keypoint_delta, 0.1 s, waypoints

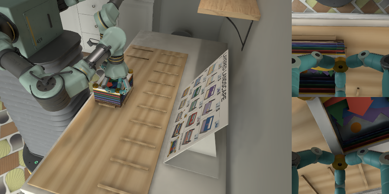R -99 581 694, 0 100 -1, 92 0 38, 20, tips 0 -19 132, 15 9 132, -16 9 133. L -155 581 871, 0 100 0, -25 0 97, 20, tips 0 18 132, 15 -10 132, -15 -9 132. Base. Camera 1499, 2 66 75, 100 -3 0

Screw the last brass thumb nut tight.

R500500500517499473483499528t500496500i504502500m496502500 L500499500471500488530500514t500504500i503499500m497499500 B500500500
